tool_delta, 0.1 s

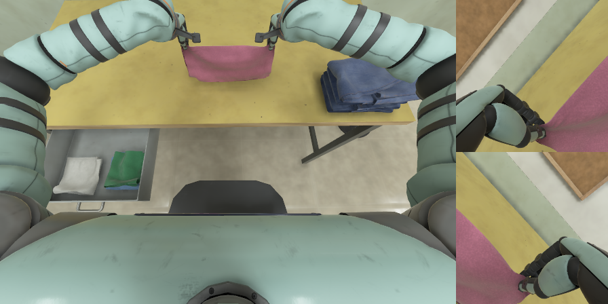R 137 354 482, 0 98 20, 1 -20 98, 0, tips 11 32 105, 18 43 106, 3 41 106. L -138 354 482, -1 98 20, 0 20 -98, 0, tips 13 -33 104, 18 -42 105, 3 -40 106. Base. Head 0 63. Camera 1322, 0 95 32, 100 0 0

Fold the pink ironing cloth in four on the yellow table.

R500524509493501500501t506536479i497477487m501487492 L501477509507501500500t505466480i498522487m502512492 B500500500 E500499
